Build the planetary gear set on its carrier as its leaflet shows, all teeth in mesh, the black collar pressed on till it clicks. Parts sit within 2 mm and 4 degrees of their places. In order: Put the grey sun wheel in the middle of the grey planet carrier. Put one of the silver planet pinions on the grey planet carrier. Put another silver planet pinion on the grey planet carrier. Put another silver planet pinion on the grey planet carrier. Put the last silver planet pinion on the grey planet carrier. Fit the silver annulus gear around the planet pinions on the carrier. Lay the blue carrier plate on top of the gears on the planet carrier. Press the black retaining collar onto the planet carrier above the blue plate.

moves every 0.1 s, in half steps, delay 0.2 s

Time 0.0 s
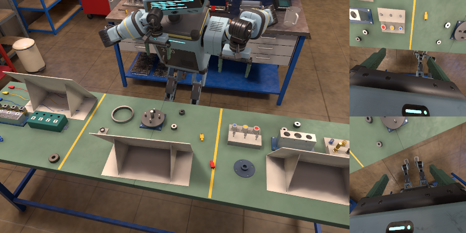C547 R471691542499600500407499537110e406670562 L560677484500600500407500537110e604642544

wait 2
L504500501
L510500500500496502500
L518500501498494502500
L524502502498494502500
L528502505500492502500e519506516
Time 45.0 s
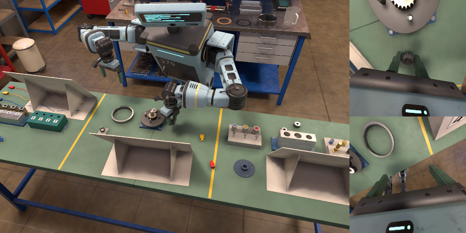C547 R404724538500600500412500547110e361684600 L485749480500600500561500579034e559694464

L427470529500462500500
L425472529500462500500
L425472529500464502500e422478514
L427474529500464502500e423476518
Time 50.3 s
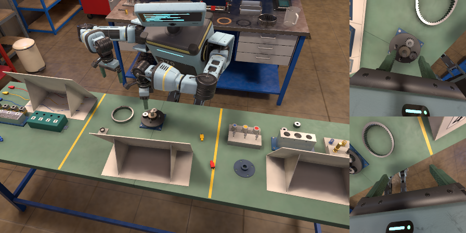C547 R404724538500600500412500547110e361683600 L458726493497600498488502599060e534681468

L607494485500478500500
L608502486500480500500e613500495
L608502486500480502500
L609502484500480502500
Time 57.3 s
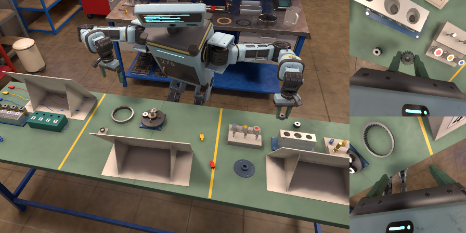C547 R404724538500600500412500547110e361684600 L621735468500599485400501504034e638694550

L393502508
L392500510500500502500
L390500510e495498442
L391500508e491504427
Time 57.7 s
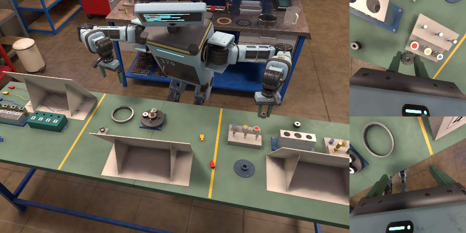C547 R404724538500600500412500547110e361684600 L598734470500599485400501504034e638693541

L393500508
L393500508
L392502510
L393498508
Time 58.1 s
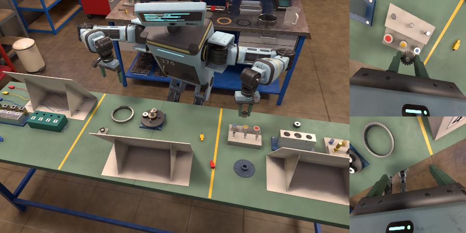C547 R404724538500600500412500547110e361683600 L574734472500599485400501504034e634692523

L393500508
L392500510
L392500510
L393500508
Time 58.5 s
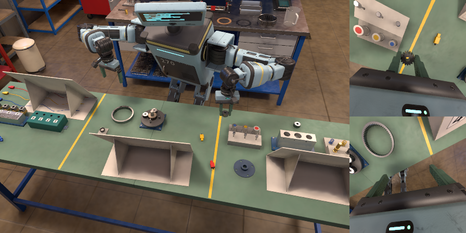C547 R404724538500600500412500547110e361683600 L551734474500599485400501504034e622691499

L395500509e399494408
L395500509
L393500508
L392500510
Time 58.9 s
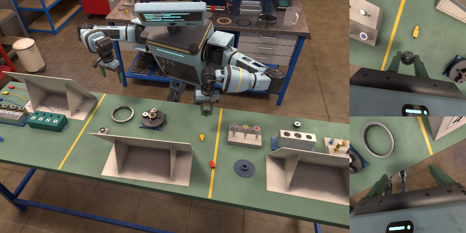C547 R404724538500600500412500547110e361683600 L524735476500599485400501504034e600690478

L393500508
L395500509e387492463
L394500511e387490473
L394500511e392494482
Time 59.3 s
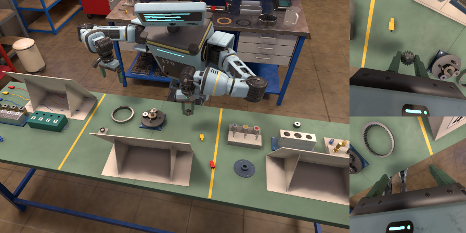C547 R404724538500600500412500547110e361683600 L501735478500599485400501504034e575690467

L395500509e390496492
L393500508e394496499
L393502508e393500506
L399506508e404498513
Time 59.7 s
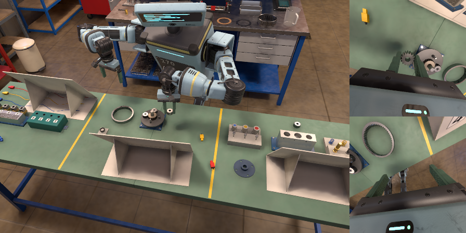C547 R404724538500600500412500547110e361684600 L477735480500599485400501504034e550688465

L420528505
L444546504
L473548501
L494532499
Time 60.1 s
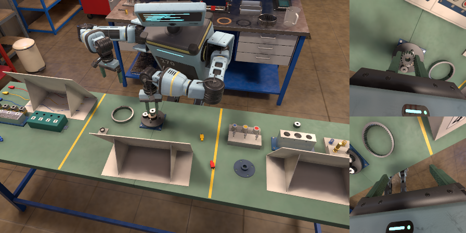C547 R404724538500600500412500547110e361683600 L459740482500599485400501504034e533691467

L502516498
hold
hold
hold
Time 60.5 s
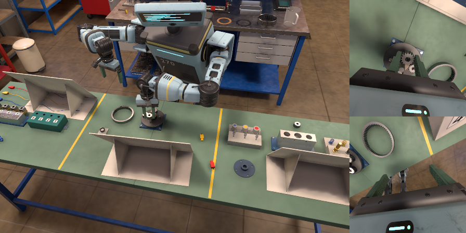C547 R404724538500600500412500547110e361683600 L458745482499599485400500504034e532693467

hold
L500502500500498500500
L500506500
L502510498
L502512498
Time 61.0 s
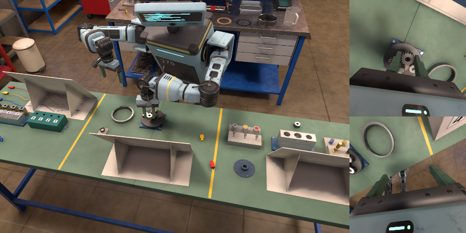C547 R404724538500600500412500547110e361683600 L458746482500599485400500503034e532694467

L500510500
L500510500
L500510500
L500510500
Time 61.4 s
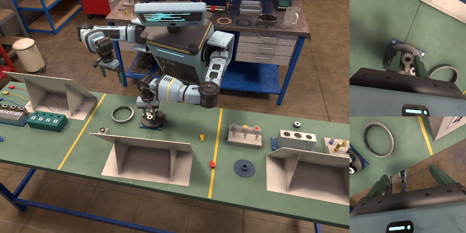C547 R404724538500600500412500547110e361683600 L459748481500599485400500503034e532695467

L500510500
L500512500
L500512500
L500510500
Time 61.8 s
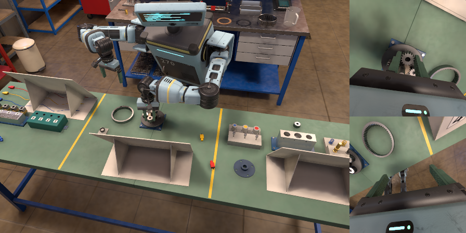C547 R404724538500600500412500547110e361683600 L458751482500599485400500503034e533697467

L500510500
L500512500
L500512500
L500510500
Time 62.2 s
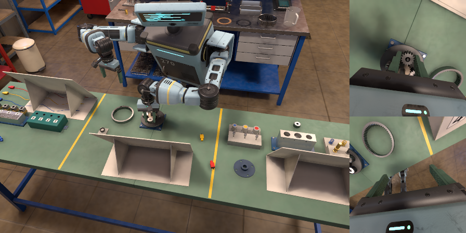C547 R404724538500600500412500547110e361683600 L458753481500599485400500503034e532698467

L500508500
hold
hold
L500500500
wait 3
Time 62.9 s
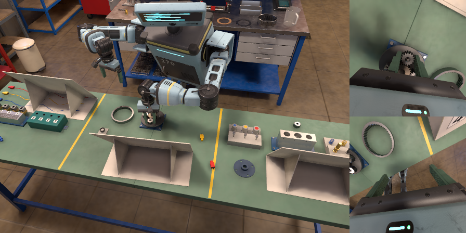C547 R404724538500600500412500547110e361683600 L458754481500599485400500503034e532699468

L500500500500500500515
L500500500500500500510
hold
hold
hold
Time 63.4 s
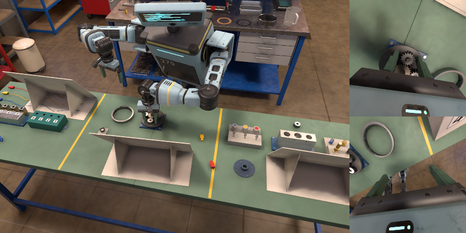C547 R404724538500600500412500547110e361683600 L458754481500599485400500503044e532699468

hold
L500478500
L502454500
L514428499500502500500
L533414498502504498516
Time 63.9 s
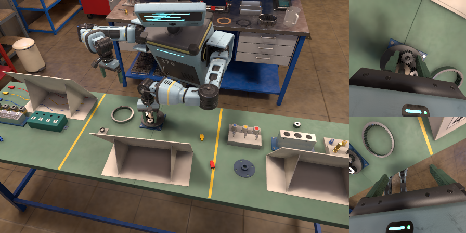C547 R404724538500600500412500547110e361683600 L459749482500599485400500503044e533697467

L565432498502506498500
L592462499502508498500e588476486
L606484498502508498500
L611496496502506498500
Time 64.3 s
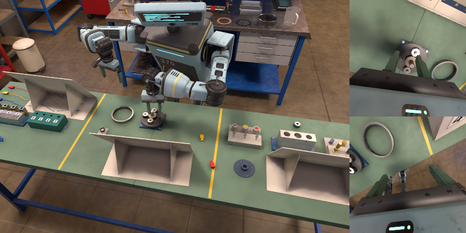C547 R404724538500600500412500547110e361683600 L472735481499599486400500508045e545690465

L613502497504506499500
L613502497504508499500
L612504499502508498500
L612504499502506498500
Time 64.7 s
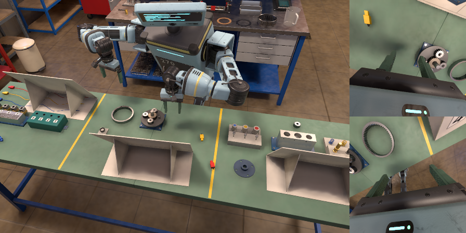C547 R404724538500600500412500547110e361683600 L496735480499599488401500513060e570691466

L613502497502506498500
L613502497502508498500e623498560
L612502499505508497500e619496571
L610500498504506499500e610500584
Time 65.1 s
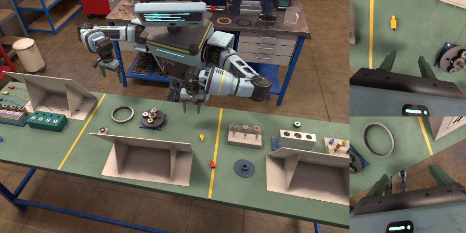C547 R404724538500600500412500547110e361684600 L520735480498599489402500519060e597691476

L611500496502506498500e608498598
L613502497502506498500
L611502496502506498500
L611502496502508498500
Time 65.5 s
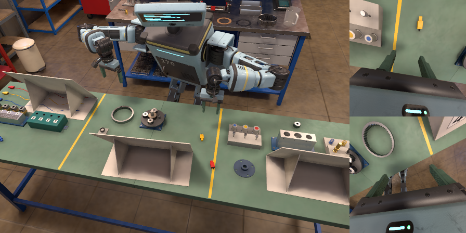C547 R404724538500600500412500547110e361683600 L545735479498600492403500524060e621691498

L613500497502508498500e557500619
L613502497502506498500e545502616
L611502496500506498500e533506608
L611502496500508498500
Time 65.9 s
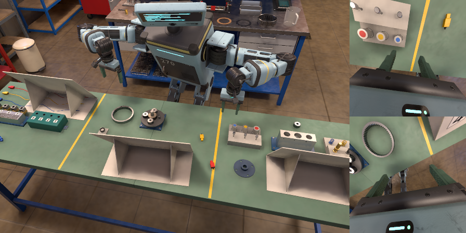C547 R404724538500600500412500547110e361684600 L572736479498600494404500529060e634691524

L613502497502508498500
L612502499503508496500
L610500498503508496500e504504564
L611500496502506498500e501508551
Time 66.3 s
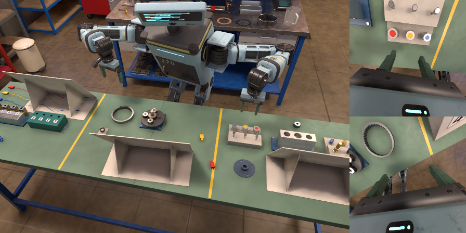C547 R404724538500600500412500547110e361683600 L594736478499600495406500534060e638691544

L613502497502506498500e499502540
L613502497502508498500e499502528
L611500496502508498500
L611500496502506498500
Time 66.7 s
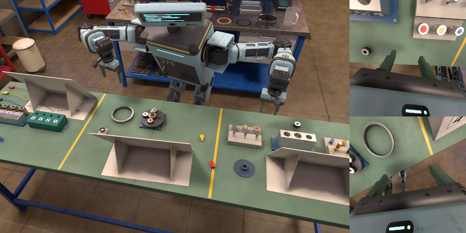C547 R404724538500600500412500547110e361683600 L621737478498600497408499540060e638692553

L611502496503506496500e500498502
L611504496501508496500e501500496
L607514496500508498500e501500484
L598530496502508498500e502502480
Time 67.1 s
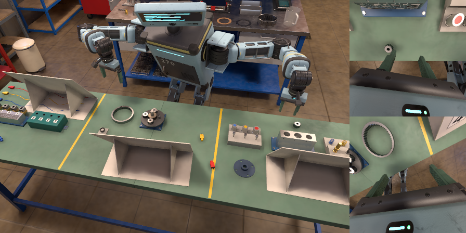C547 R404724538500600500412500547110e361683600 L642737477499600499410500544060e638691554

L568556496e501510484
L535572496e499514494
L513562496e498516498
L502538498
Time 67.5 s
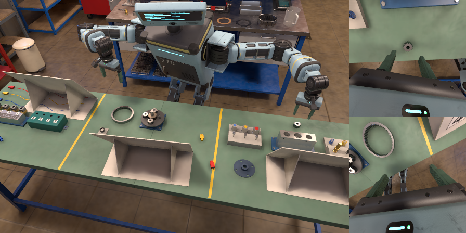C547 R404725538500600500412500547110e361684600 L658750477499600500412499547060e638693551

L498518500
L498508500
hold
hold
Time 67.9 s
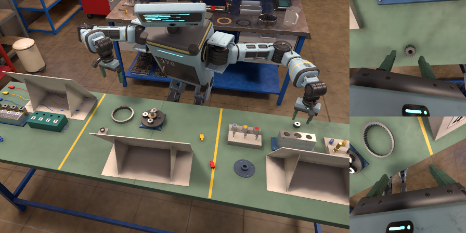C547 R404724538500600500412500547110e361684600 L658754477499600500412500547060e638694551

hold
L494506499500492498500
L490518498500486498500
L490532498500488500500
L492540499500492500500
